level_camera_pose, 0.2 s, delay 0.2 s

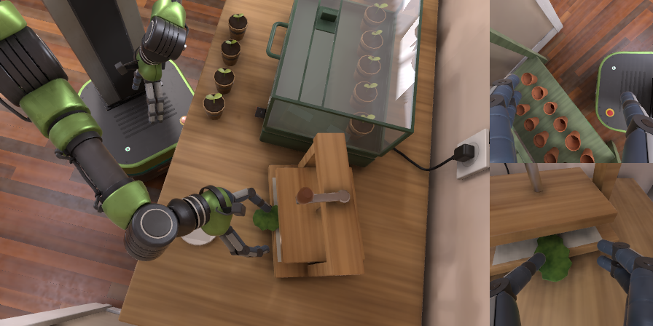R 88 681 101, 82 54 -18, -17 -8 -98, 67, tips 0 -43 146, 12 41 147, -12 41 147. L -209 841 469, -21 88 -42, -50 27 82, 126, tips 0 75 145, 12 -74 147, -12 -74 147. Camera 1593, 7 94 33, 100 -8 0
R522670275582554482483492402067t500500500i500500500m500500500 L448710367479588458450527582126t500500500i500500500m500500500

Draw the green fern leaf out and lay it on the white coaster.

R523671281578563496505487401068t500501500i500501500m500501500
